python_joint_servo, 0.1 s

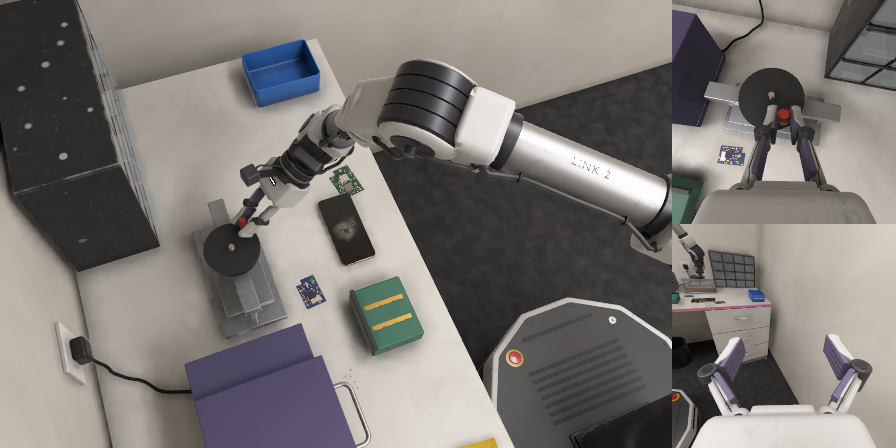R joints 112 42 80 71 -79 20, 620 -362 288, 47 88 -7, 88 -45 18, 96. L joints 115 49 81 76 52 139, 455 745 147, -12 71 -70, 99 16 -1, 15. Torso joints 731. Camera -68 810 1139, 42 -19 -89, -36 -93 3
right.servo_j([1.962, 0.725, 1.395, 1.240, -1.380, 0.345])
right.gripper.move(0.096)
left.servo_j([1.999, 0.860, 1.422, 1.332, 0.903, 2.430])
left.gripper.move(0.015)
torso.move(0.731)

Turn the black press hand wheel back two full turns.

right.servo_j([1.962, 0.724, 1.394, 1.239, -1.382, 0.346])
left.servo_j([1.949, 0.844, 1.303, 1.412, 0.850, 2.331])
left.gripper.move(0.012)
